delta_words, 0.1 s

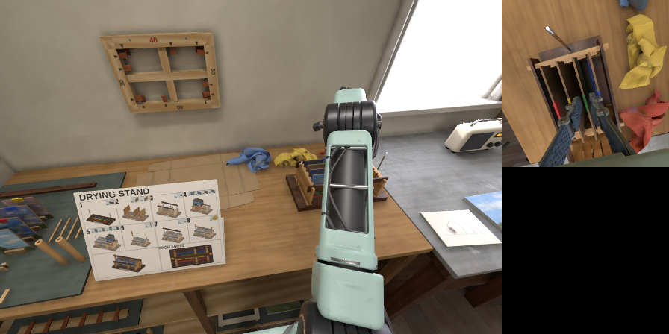R 324 586 683, 1 100 0, -15 0 99, 20. Base. Camera 746, 0 67 75, 100 0 0

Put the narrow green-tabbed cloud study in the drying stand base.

R left 1 up 6 tipaway 0 open 2
